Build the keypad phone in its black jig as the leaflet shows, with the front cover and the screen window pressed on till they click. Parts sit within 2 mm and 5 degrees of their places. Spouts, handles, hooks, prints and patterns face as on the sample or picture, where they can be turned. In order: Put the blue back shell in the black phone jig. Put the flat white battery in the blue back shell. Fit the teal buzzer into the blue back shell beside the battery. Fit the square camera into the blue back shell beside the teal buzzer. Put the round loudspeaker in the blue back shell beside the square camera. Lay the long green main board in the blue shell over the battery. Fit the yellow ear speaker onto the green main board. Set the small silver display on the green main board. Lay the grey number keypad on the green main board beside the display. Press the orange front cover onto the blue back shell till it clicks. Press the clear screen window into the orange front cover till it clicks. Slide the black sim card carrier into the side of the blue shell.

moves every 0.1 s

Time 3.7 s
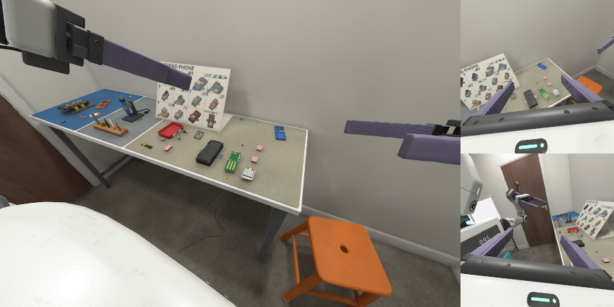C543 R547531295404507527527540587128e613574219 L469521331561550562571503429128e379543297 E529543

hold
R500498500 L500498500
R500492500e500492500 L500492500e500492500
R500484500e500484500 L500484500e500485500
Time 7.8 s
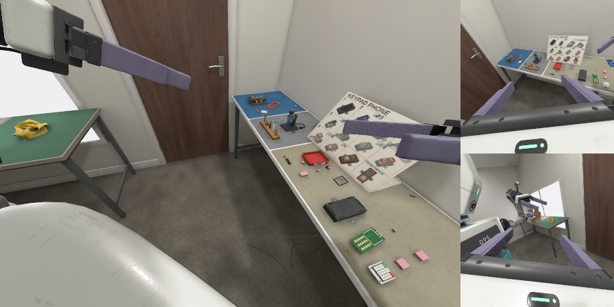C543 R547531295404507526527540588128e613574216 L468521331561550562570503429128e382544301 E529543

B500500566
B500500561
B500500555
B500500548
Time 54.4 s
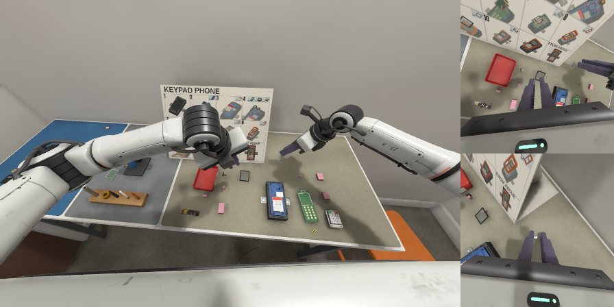C552 R556626352472591530579503561019e618562270 L502606323522591534589467531014e415564292 E498552

R501498500494530497500
R500499500496530497500
R500500500497530497500
R501501500498530498500
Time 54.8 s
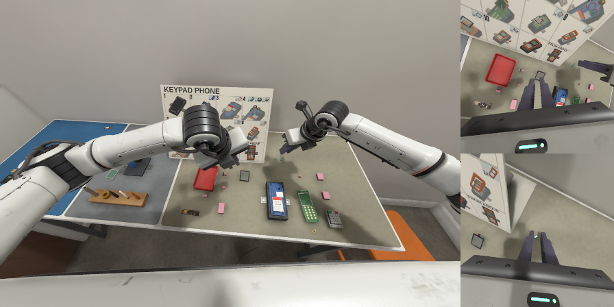C552 R556625352492594532598502519019e613564275 L502606323522591534589467531014e415564292 E498552

R501501500500530498500
R500502500502530497500
R500503500503530497500
R501503500504530498500
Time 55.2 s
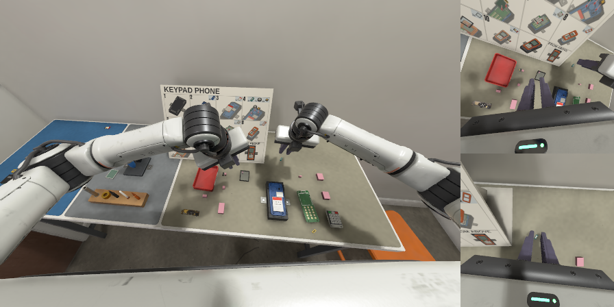C552 R557626352511593534596499473019e606568280 L502606323522591534589467531014e415564292 E498552

R502504500505527499500
R502507500505522499500
R502509500504513499500
R501509501502505499500
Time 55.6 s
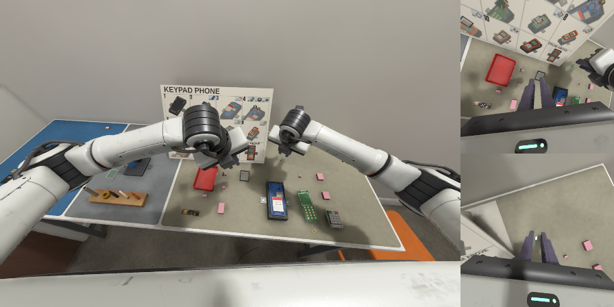C552 R557629352524591535583500444019e600572282 L502606323522591534589467531014e415564292 E498552

R501506501
hold
hold
hold
hold
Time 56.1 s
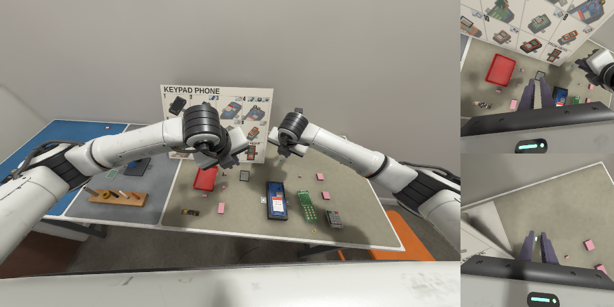C552 R558630352525590535582500443019e599573282 L502606323522591534589467531014e415564292 E498552

R500505500
R499509500499500501500
R499512500
R499512500
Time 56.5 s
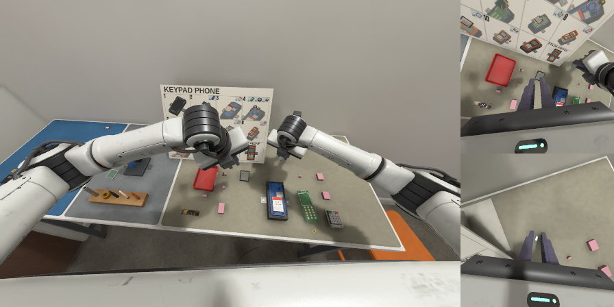C552 R557634352524591534582500443019e599574281 L502606323522591534589467531014e415564292 E498552

R500510500
R500506500
R500503500
hold
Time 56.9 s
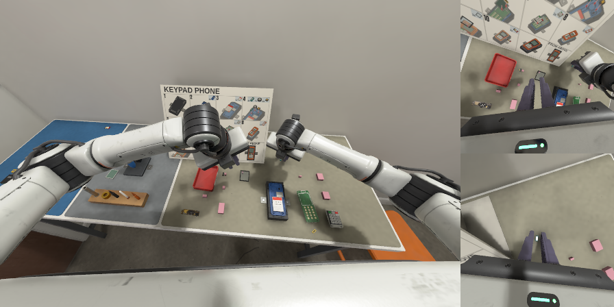C552 R557637352524591535582500443019e599575281 L502606323522591534589467531014e415564292 E498552

hold
R500500500500500500489
hold
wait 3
R500500500500500500497
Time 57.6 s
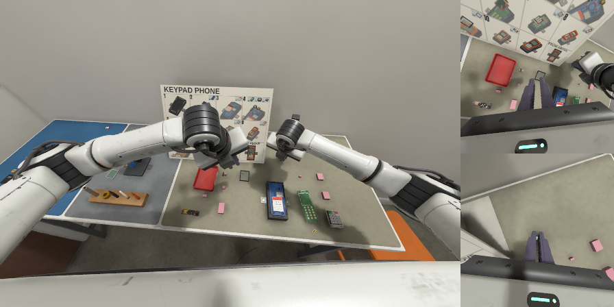C552 R557637352524591535582500443007e599575281 L502606323522591534589467531014e415564292 E498552

hold
hold
R500500500500500500507
hold
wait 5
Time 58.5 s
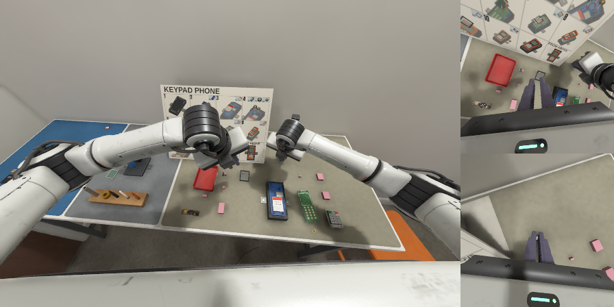C552 R557637352524591535582500443006e599575281 L502606323522591534589467531014e415564292 E498552

R500495500
R500489499
R499483497
R498480494
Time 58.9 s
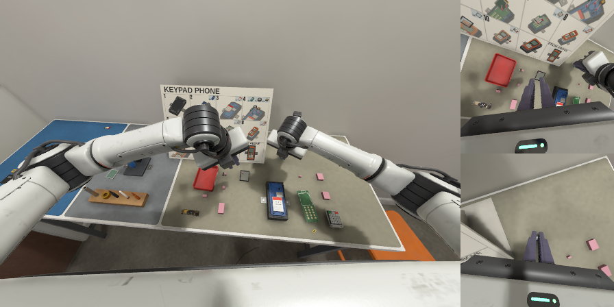C552 R557632352524591535582500443006e599574281 L502606323522591534589467531014e415564292 E498552

R493481483500497501500
R487484471499492502500
R482491461499484502500
R478496455499477502500
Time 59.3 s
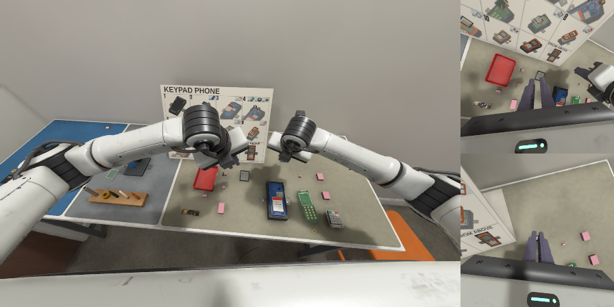C552 R552625340517591537589502455006e605573277 L502606323522591534589467531014e415564292 E498552

R476495451499476501500
R477492451499479499500e511496491
R481492457500484498500e505498496
R485495464501489498500e501502498
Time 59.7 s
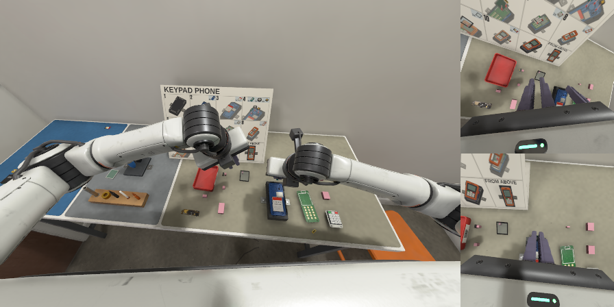C552 R542622319505591541599502485006e610572272 L502606323522591534589467531014e415564292 E498552

R489502471500494499500
R492508479
R496511488500499500500
R498511495
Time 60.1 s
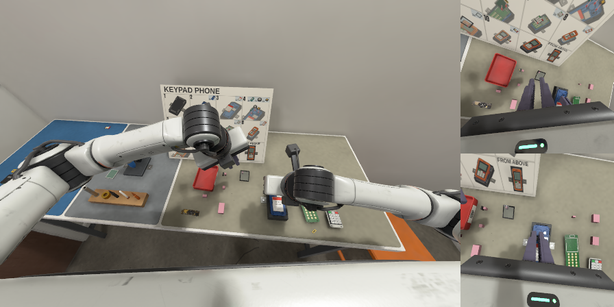C552 R538625310503591542600501491006e610574271 L502606323522591534589467531014e415564292 E498552

R499507498
hold
hold
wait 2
R500502501
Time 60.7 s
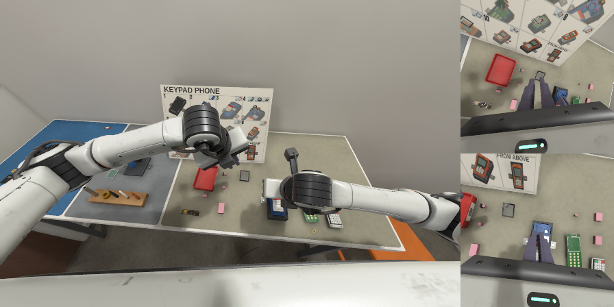C552 R538627309503591542600501491006e610575270 L502606323522591534589467531014e415564292 E498552

R500505501500500499500
R500506500
R500504500
R500503500
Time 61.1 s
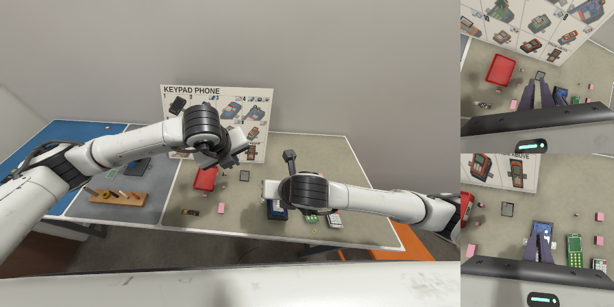C552 R538629309504591542600500491006e609576270 L502606323522591534589467531014e415564292 E498552

R500503500
hold
hold
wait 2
R501500499500500500510
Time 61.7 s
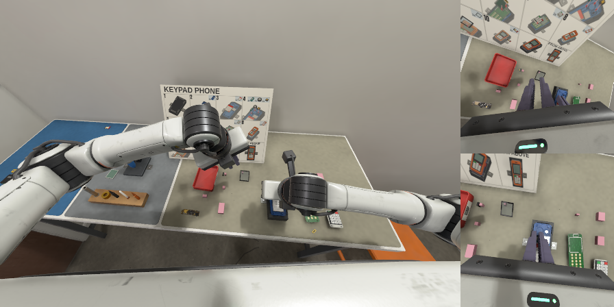C552 R538629309504591542600500491006e609576270 L502606323522591534589467531014e415564292 E498552

R501500499500500500506
R500500500
hold
hold
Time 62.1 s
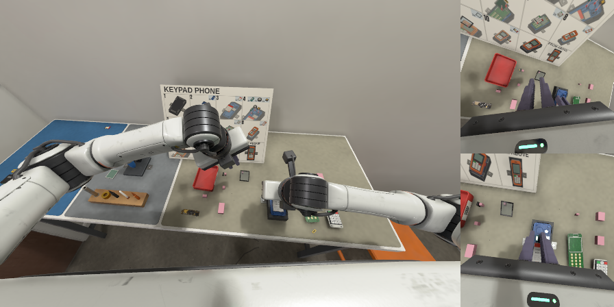C552 R538629309504591542600500491014e609576270 L502606323522591534589467531014e415564292 E498552

hold
hold
hold
R500495500 L494499499500500500515
R499489500 L487498498
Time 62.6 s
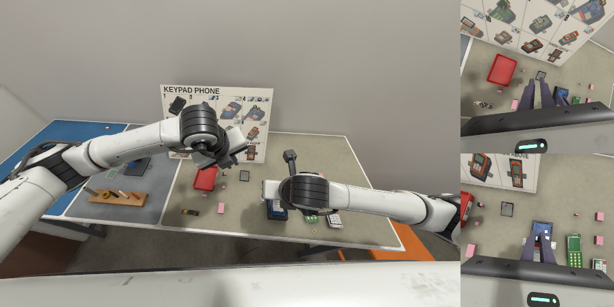C552 R538628309504591542600500491012e609576270 L500605323522591534589467531014e414564292 E498552

R496484502 L477497496499498501500
R491483505499499499509e491494516 L467497495499497502500
R480488511498494498500e482490526 L456497493499495502500
R471496516496488496500e476487533 L447496492498493503500
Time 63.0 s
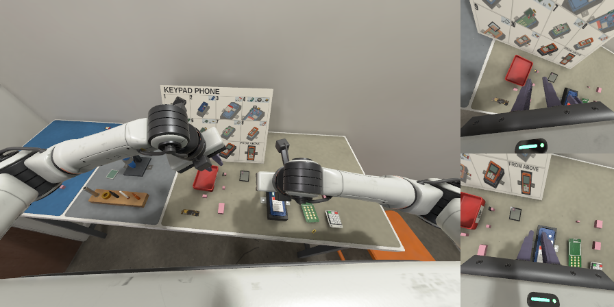C552 R532622313503592540600498498021e605573277 L483604320518592534588469537029e402563287 E498552

R466502518494481495500e474488531 L442497491498493504500
R465506518493475494500 L440497491498492504500
R467507515493471494500 L439498490498492504500
R471506513494470494500 L439498490498492504500
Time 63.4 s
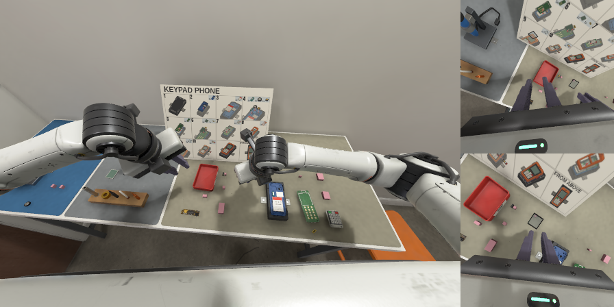C552 R517624320499595530592490537021e593568289 L456602316509594533584475547029e383558274 E498552

R474505511495471495500 L440499491498492505500
R476503510496471495500 L440499492498492506500
R478501509496470494500 L439500492498492506500
R479499509495470494500 L439501491498492505500
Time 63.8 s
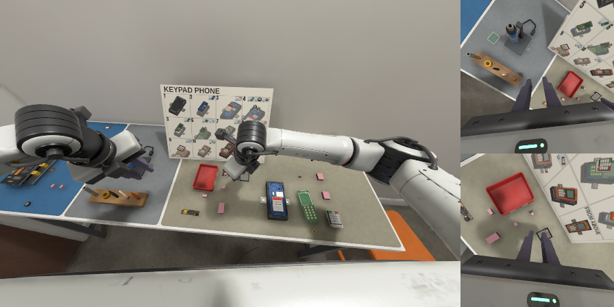C552 R506626325496598521566487574021e584564295 L429602312497595531579483558029e369550255 E498552

R478497508493471494500 L439500491498492505500
R478496509492472494500 L439501492497491506500
R477497510491473495500 L439502492497491506500
R476500510490475496500 L439502492497492505500
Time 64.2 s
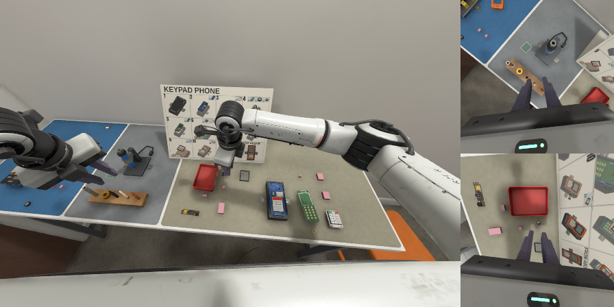C552 R496624329499600506528495596021e571559301 L402603308486595526572492569029e362540236 E498552

R479505509493482497500 L439502493497492504500
R484511508496490499500 L439502493498492504500
R491513506 L440503493498492505500
R496512502500499500500 L440504493498492504500
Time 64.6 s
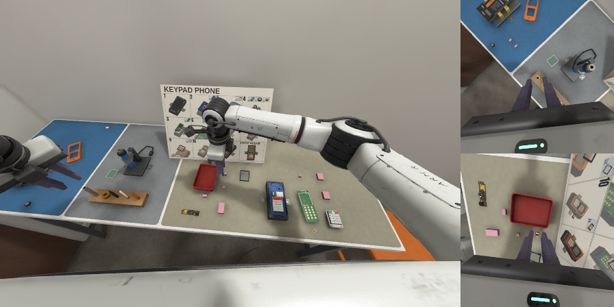C552 R490629332500600499515501599021e559558302 L375604305477595520563498577029e361531224 E498552

R499507501 L440504494499493504500
L440504494500493504500
L440505495501493504500e501495491
L440506495501493504500e500500493
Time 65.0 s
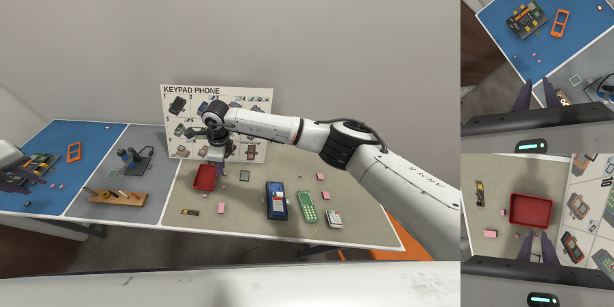C552 R490630332500600500514500599021e558559302 L347606303470594517555502584029e361527218 E498552

L440506496502493504500
L442507497503493504500
L448507497503494503500
L455507499503496503500
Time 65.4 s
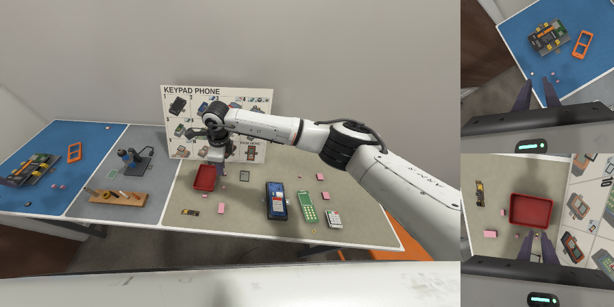C552 R490631332500600500514500599021e559559302 L325609301465592518547501588029e361528218 E498552

L464506500502497503500
L473505500501498502500
L482504501
L488503501501500501500
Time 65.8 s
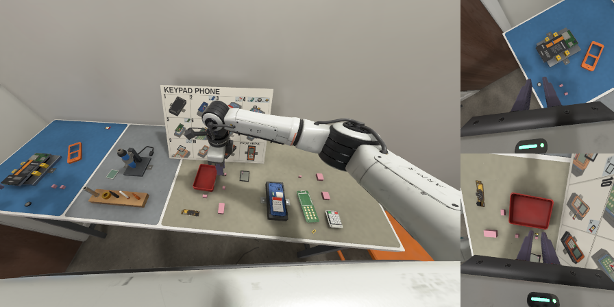C552 R490630332500600500515500599021e559559302 L312612301463591518544500590029e361530221 E498552

L494501501
L498500500
hold
hold
R500505500
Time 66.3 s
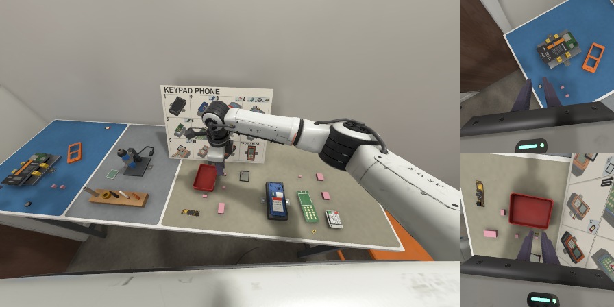C552 R490631332500600500515500599021e559559302 L310612301462591519544500590029e361530221 E498552

R500510500
R500513500500501500500
R500513500
R500511500
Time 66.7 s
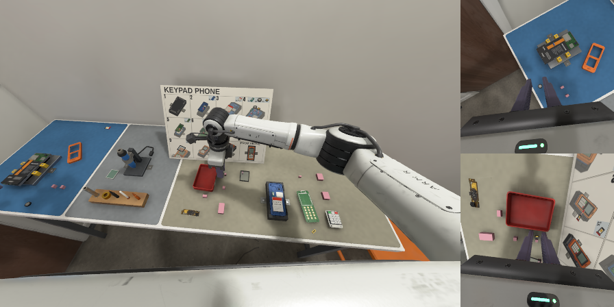C552 R490636332500600500515500599021e558561301 L310612301462591519544500590029e361530221 E498552

R501507500
R500504500
hold
R500500500
R500499500500500500488
hold
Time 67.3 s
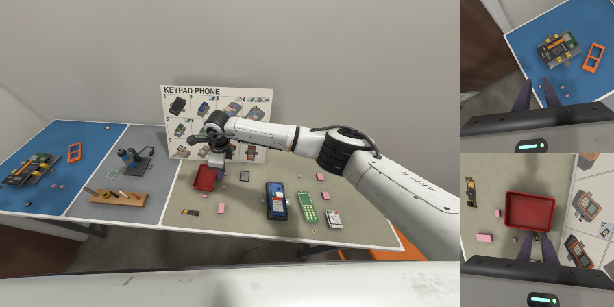C552 R490638332500600500515500599021e558562301 L310612301462591519544500590029e361530221 E498552

hold
hold
hold
hold
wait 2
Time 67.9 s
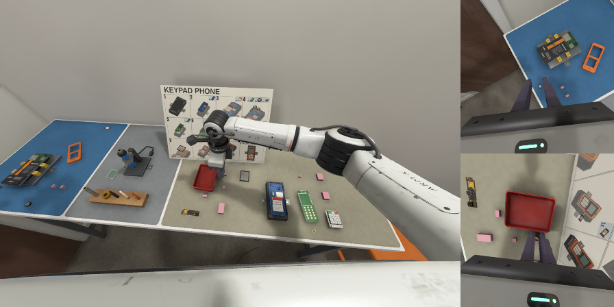C552 R490638332500600500515500599011e558562301 L310612301462591519544500590029e361530221 E498552

R500496500
R501491500501500501500
R502487498501501503500
R502486495501502505500
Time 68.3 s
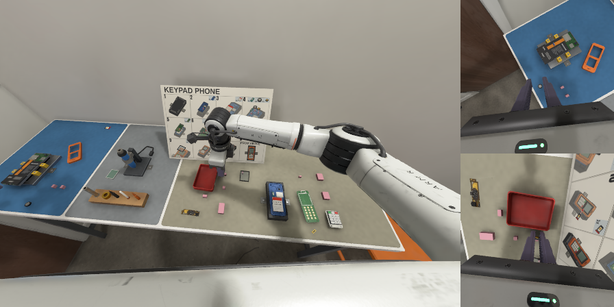C552 R491634331498600501516499599011e561561301 L310612301462591519544500590029e361530221 E498552

R505488490503503511500
R508491484505505518500
R511493480506506522500
R511495478506507524500
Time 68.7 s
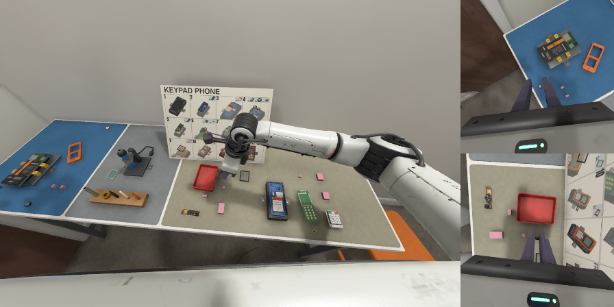C552 R494630325474596509523497597011e582565296 L310612301462591519544500590029e361530221 E498552

R511498476506507525500
R511499476507507525500
R511501477507507524500
R511504480506506523500
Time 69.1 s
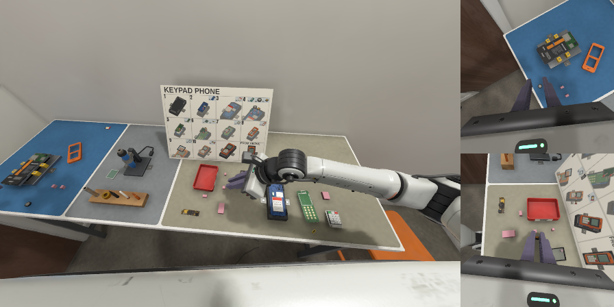C552 R499629315443579524535497593011e608572274 L310612301462591519544500590029e361530221 E498552

R508507484505504518500
R505509489503503512500
R502511494501502506500
R501512499
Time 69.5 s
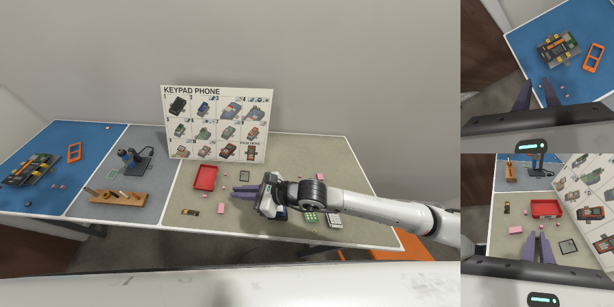C552 R502633309430565531540500591011e617575260 L310612301462591519544500590029e361530221 E498552

R500510500
R499506500
hold
R500501500
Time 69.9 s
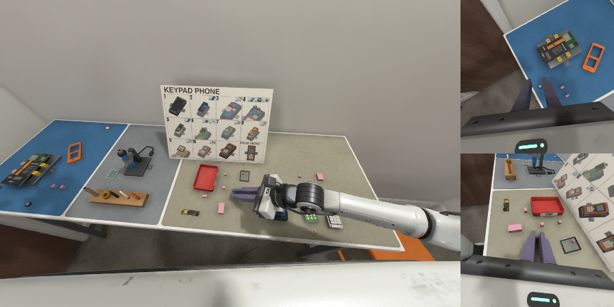C552 R502636309430564531540500591011e616576260 L310612301462591519544500590029e361530221 E498552

hold
hold
hold
R500500500500500500512
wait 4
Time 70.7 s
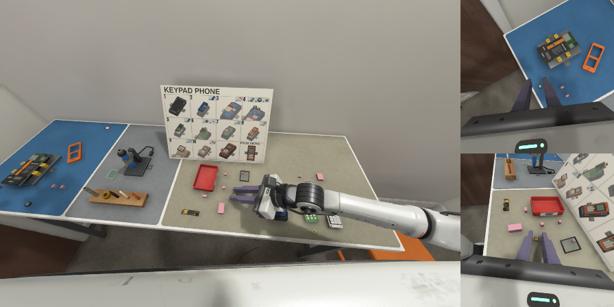C552 R502636309430565531540500591023e616576260 L310612301462591519544500590029e361530221 E498552

hold
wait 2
R500499500499500497500
R500499500498500494500
R499498501495500489500
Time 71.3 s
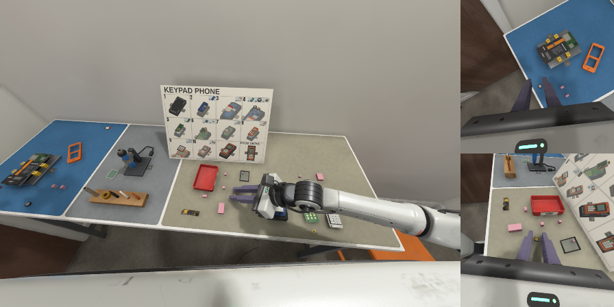C552 R502636309433568530540500591023e615576261 L310612301462591519544500590029e361530221 E498552

R499499500492500483500
R500499500491500480500
R501500500492500481500
R501499500494500486500
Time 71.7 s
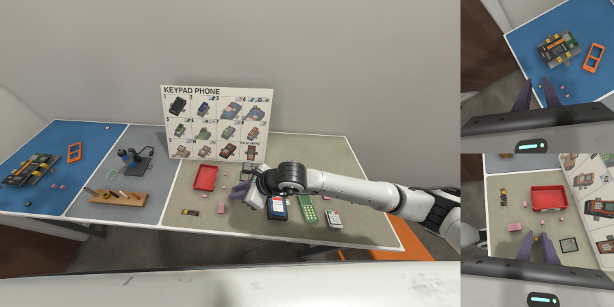C552 R502635310454587520541500591023e605576275 L310612301462591519544500590029e361530221 E498552

R501499499496500491500
hold
R500500500
hold
hold
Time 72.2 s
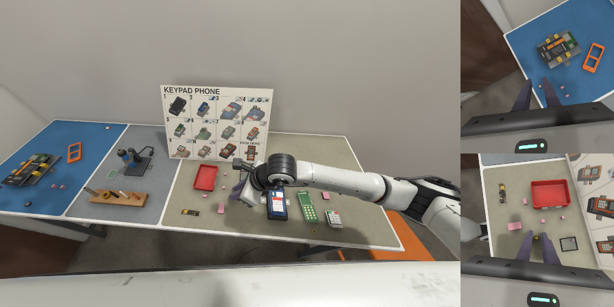C552 R502635309461591517541500591023e600576279 L310612301462591519544500590029e361530221 E498552

hold
R499502500
R498504500500499500500
R498504500
R500504500
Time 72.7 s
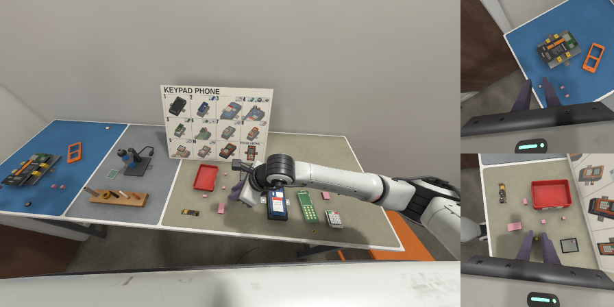C552 R501636310461591517540500592023e600576279 L310612301462591519544500590029e361530221 E498552

hold
R500501500
R500500500500500500486
R500500500
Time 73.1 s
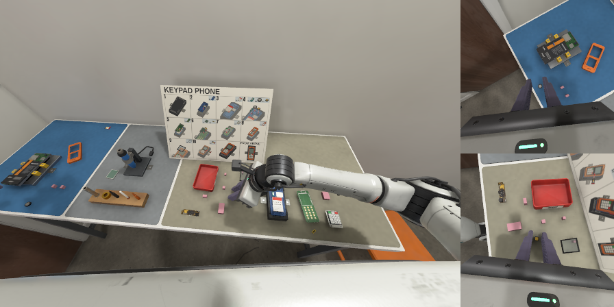C552 R501637310461591517540500592023e600576279 L310612301462591519544500590029e361530221 E498552

hold
hold
hold
hold
R500494500500500500497
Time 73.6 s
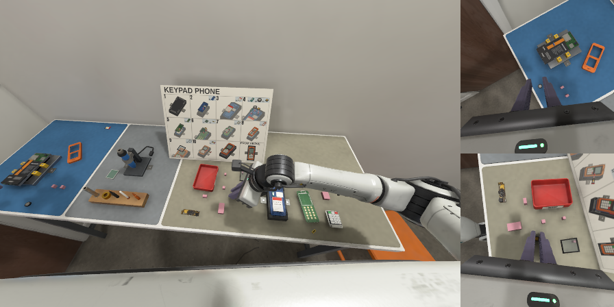C552 R501637309461591517540500592011e600576279 L310612301462591519544500590029e361530221 E498552

R501488500
R504482501500501499500
R508478501500503499500
R519482502499511498500
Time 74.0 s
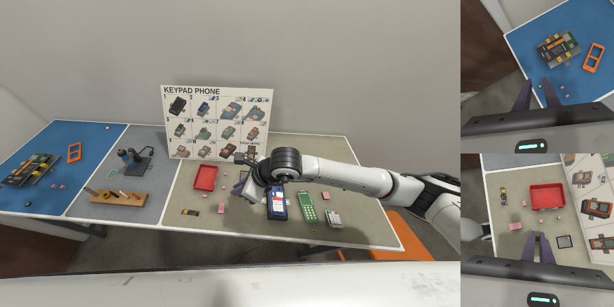C552 R504628310463591518544500590011e601574280 L310612301462591519544500590029e361530221 E498552

R529488503498519497500
R533494503497526496500e511495495
R533498504497531496500
R532499504498532498500
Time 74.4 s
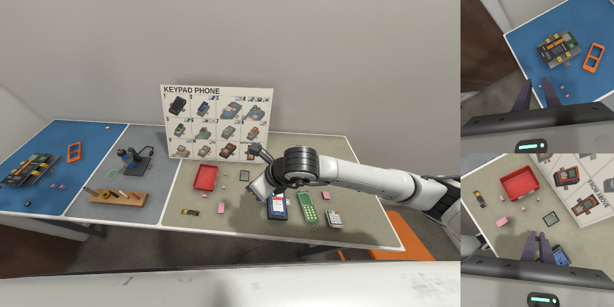C552 R519625311477593528577500564011e606571277 L310612301462591519544500590029e361530221 E498552

R531498504500532499500
R531495504501532500500
R531493504502532500500
R532492505503531501500
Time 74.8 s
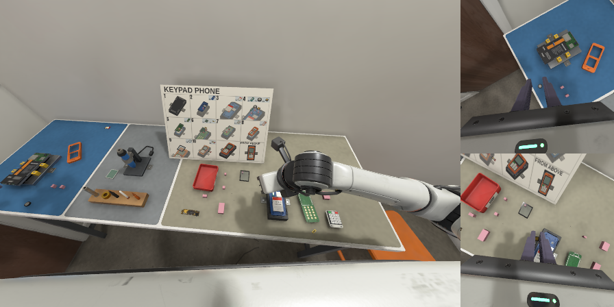C552 R533623313493593537598499520011e609573273 L310612301462591519544500590029e361530221 E498552

R533493505504529501500
R530499504504521500500
R522507503503513500500
R513511502501506500500
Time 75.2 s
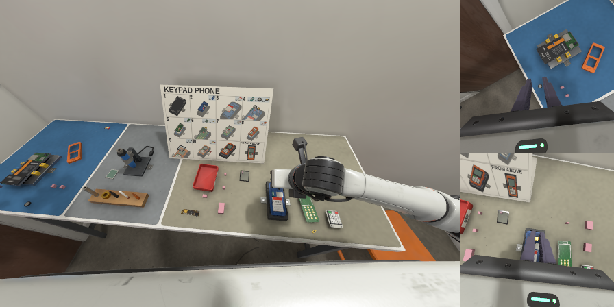C552 R544624315503590543600500492011e613573267 L310612301462591519544500590029e361530221 E498552

R505512501
R502507500
R500502500
hold
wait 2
